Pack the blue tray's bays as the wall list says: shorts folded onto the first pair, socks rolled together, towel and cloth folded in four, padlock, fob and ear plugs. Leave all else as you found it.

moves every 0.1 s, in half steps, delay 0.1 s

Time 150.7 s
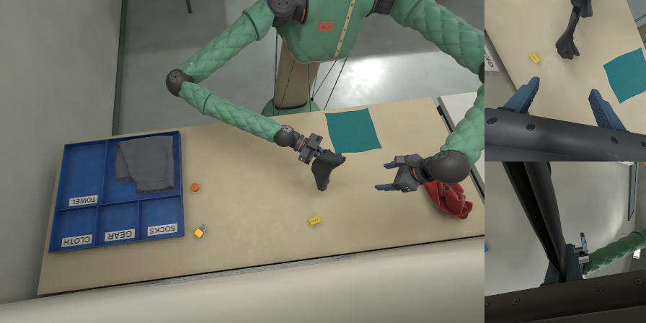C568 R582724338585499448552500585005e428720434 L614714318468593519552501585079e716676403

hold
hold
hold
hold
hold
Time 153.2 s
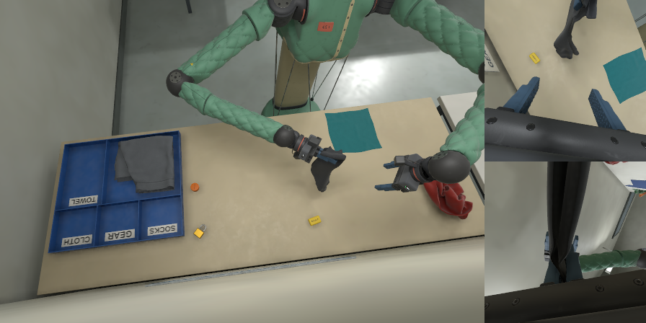C568 R582723338586496449548540578005e429721434 L614714318468593519552500585079e716676403

R506492508465500519500
R506490508463500519500e512518492
R508490508463500519500e510518492
R510492510459500522500e512522492
R512492512459498522500e512522492
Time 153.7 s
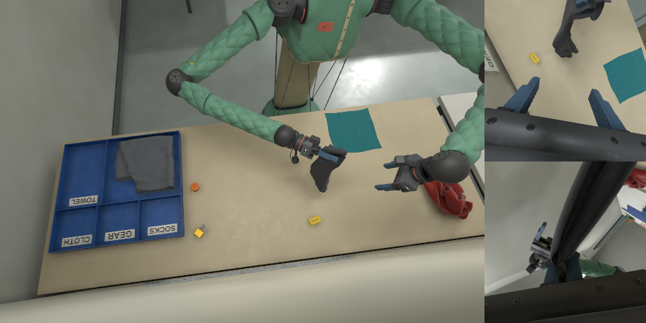C568 R583722339587495450538572559005e428719434 L614714318468593519552501585079e716676403

R510490512459498522500e512520492
R510494512459500524500e510516492 L502498504
R513498514457500524500e508506490
R511494514457500522500e508496488
R511498514457500522500
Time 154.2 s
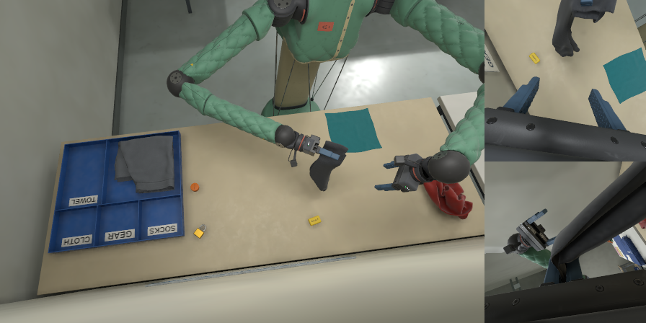C568 R583722340588494454519595525005e429722435 L614714319468593519552501585079e716676403

R506496510455502524500
R506498508455502524500e506496490
R506498510457500524500e509490486
R506498510459500524500e507486486
R506500510459500524500e506488488
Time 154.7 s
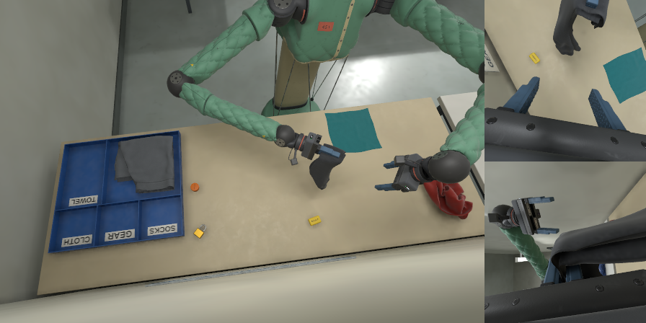C568 R584722342589495455497599484005e429723435 L614714319468593519552501585079e716676403

R506500508457500522500e506490488
R506500508459498522500e506490488
R506500508463498521500e506490488
R504502508461500521500e508492488
R504502508463500519500e506496490
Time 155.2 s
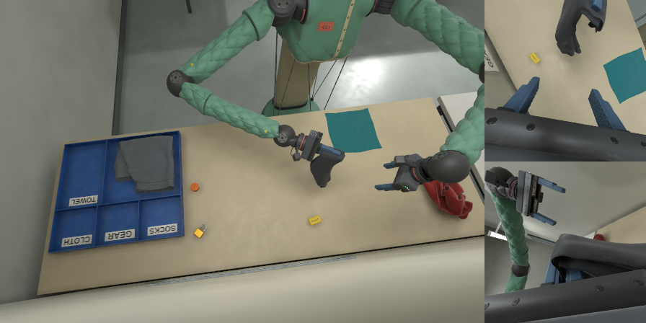C568 R585723343591497458479583448005e429721435 L614714318468593519552501585079e716676403

R504500506465500519500e506498490
R502500504469500517500
R502500504471498515500
R502500506473498515500
R502502506475500515500
